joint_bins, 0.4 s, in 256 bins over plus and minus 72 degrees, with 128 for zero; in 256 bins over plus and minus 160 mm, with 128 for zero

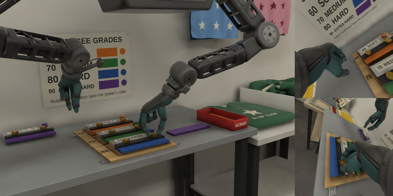R joints -24 42 -71 123 -31 -43 33, 52 -19 900, 0 0 -100, 56 83 0, 17, tips 12 32 124, 24 64 125, 6 63 124, -10 43 56. L joints -3 63 -64 140 -17 -69 80, 252 179 986, 0 1 -100, -100 8 0, 30, tips 15 -24 124, 23 -69 125, 6 -69 125, -10 -40 66. Torso joints 575. Base. Camera -773 578 1236, 80 -56 -21, -58 -82 -3

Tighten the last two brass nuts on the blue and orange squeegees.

128 128 128 128 128 128 128 70 127 123 128 128 133 128 128 133 129 128 128 128 128 128 128 128 128 128 128 81 128 128 128 128 128 128 128 128 128 128 128 128 128 128 128 128
